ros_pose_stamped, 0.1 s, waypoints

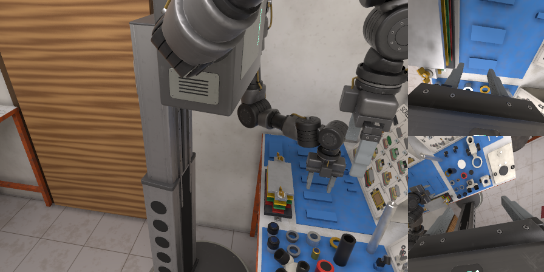R 380 -240 481, 0 0 -100, 0 -100 0, 110. L 387 102 111, 0 1 -100, 100 5 0, 54. Base. Camera 267 -738 775, -28 80 -53, 94 34 1
right_pose: {position: {x: 0.3801, y: -0.2400, z: 0.4807}, orientation: {x: 1.000, y: 0.000, z: 0.000, w: 0.001}}
right_gripper: {position: 0.1100}
left_pose: {position: {x: 0.3873, y: 0.1020, z: 0.1110}, orientation: {x: -0.690, y: -0.724, z: -0.001, w: 0.004}}
left_gripper: {position: 0.0544}
base: {forward: 0.0000, left: 0.0000, turn_left: 0.000}

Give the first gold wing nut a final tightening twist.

right_pose: {position: {x: 0.3802, y: -0.2403, z: 0.4807}, orientation: {x: 1.000, y: 0.000, z: 0.000, w: 0.000}}
left_pose: {position: {x: 0.4041, y: 0.0838, z: 0.1103}, orientation: {x: -0.658, y: -0.753, z: -0.003, w: 0.000}}
base: {forward: -0.0001, left: 0.0000, turn_left: 0.000}
